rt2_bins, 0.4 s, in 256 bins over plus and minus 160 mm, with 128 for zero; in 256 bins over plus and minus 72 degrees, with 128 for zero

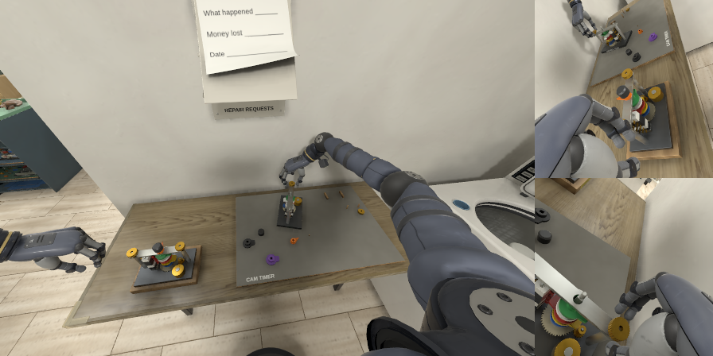R 640 -334 985, 0 1 -100, 37 93 1, 34, tips 15 23 124, 24 71 125, 7 71 125, -10 40 66, -21 39 59. L 484 330 1043, 1 -7 -100, -20 98 -7, 18, tips 15 -30 124, 24 -63 126, 6 -63 125, -10 -40 66, -21 -39 60. Base. Camera 131 -29 1509, 71 -27 -65, -35 -94 0

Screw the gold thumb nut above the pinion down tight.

0 128 128 127 128 128 128 165 128 128 128 128 128 128 128 128 128 128 128 128 128 128 128 128 128 128 128 128 128 206 128 128 128 128 128 128 128 128 128 128 128 128 128 128 128 128 128 128
